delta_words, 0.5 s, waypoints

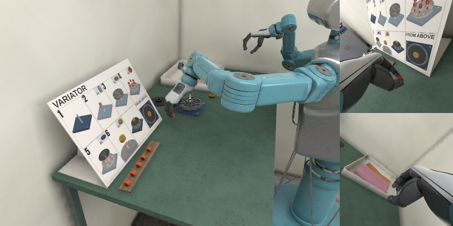R 429 361 1303, -29 94 19, -79 -35 51, 24, tips 15 27 124, 21 66 125, 4 66 125. L 10 485 831, -6 98 20, 69 -10 71, 1, tips 15 -36 124, 16 -60 125, 7 -44 63. Base. Camera 565, 0 50 86, 100 0 0

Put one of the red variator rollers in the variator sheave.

R right 0 open 1t500500500m500499500 L right 72 up 2 away 110 tipnear 6 cw 21 close 1t501490496i502510497m500500500 B500500500
